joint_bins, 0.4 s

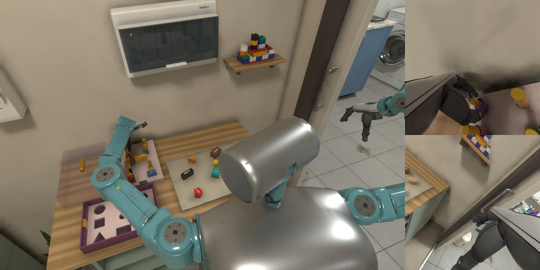R joints 133 96 -73 115 95 -97 20, 398 -463 255, 0 0 -100, 100 0 0, 96, tips 15 -12 123, 21 106 124, 4 106 125. L joints 102 44 -85 57 56 -68 57, 720 451 57, 3 0 -100, -78 -63 -2, 29, tips 16 -25 124, 23 -69 125, 6 -68 125. Torso joints 177. Base. Camera -146 208 826, 74 -12 -66, -19 -98 -3

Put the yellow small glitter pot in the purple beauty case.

128 128 128 128 128 128 128 255 128 128 128 128 128 128 128 128 128 137 137 133 172 126 102 141 76 128 128 128 128 128 128 128 128 128 128 128 128 128
